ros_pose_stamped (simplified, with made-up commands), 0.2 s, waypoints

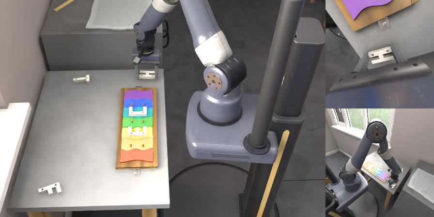R 354 -235 870, -1 0 -100, 100 3 0, 66. Base. Camera 174 1019 1921, 7 -71 -70, -100 -9 0
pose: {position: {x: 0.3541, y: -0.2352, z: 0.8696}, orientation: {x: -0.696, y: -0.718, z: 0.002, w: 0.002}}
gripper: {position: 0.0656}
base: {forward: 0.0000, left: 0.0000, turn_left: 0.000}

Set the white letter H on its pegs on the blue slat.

pose: {position: {x: 0.3547, y: -0.2255, z: 0.8911}, orientation: {x: -0.696, y: -0.718, z: 0.001, w: 0.001}}
gripper: {position: 0.0559}
base: {forward: 0.0001, left: -0.0001, turn_left: 0.000}
